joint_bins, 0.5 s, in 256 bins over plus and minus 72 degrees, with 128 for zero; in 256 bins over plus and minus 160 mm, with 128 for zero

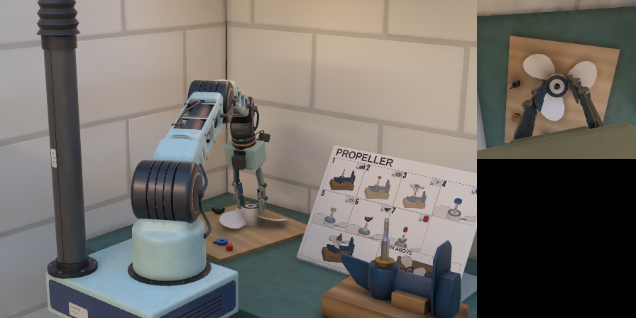R joints -29 70 0 40 -5 58 19, 700 341 72, 22 4 -97, 20 -98 0, 53. Torso joints 383. Base. Camera -878 -900 744, 75 61 -26, 63 -77 0

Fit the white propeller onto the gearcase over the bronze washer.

129 113 128 144 128 127 127 81 128 128 128 128
